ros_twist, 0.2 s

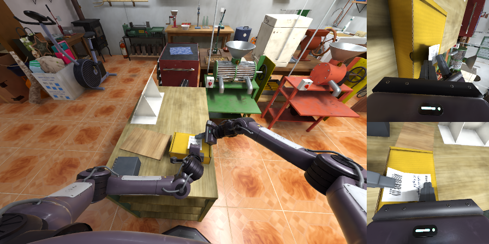R 608 1 96, 18 73 -66, 97 -1 25, 0. L 520 9 105, 81 0 -59, 59 0 81, 0. Base. Head 9 46. Camera 134 12 706, 69 10 -72, 15 -99 0

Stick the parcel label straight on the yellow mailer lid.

right_twist: {linear: {x: 0.000, y: 0.000, z: 0.000}, angular: {x: 0.00, y: 0.00, z: 0.00}}
right_gripper: {position: 0.000}
left_twist: {linear: {x: 0.000, y: 0.000, z: 0.000}, angular: {x: 0.00, y: 0.00, z: -0.02}}
left_gripper: {position: 0.024}
cmd_vel: {linear: {x: 0.000, y: 0.000}, angular: {z: 0.00}}
head: {pan: 0.00, tilt: 0.00}
